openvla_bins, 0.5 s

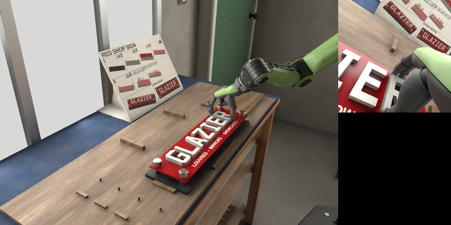R 199 12 1116, -3 90 44, -78 -29 55, 65, tips 15 7 125, 23 86 126, 7 88 125, -10 43 56. Base. Camera 579, 1 -89 -45

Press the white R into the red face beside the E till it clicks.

128 125 127 129 129 127 133 128 128 128 128 128 128 128 128 128 128 128 128 128 128 128
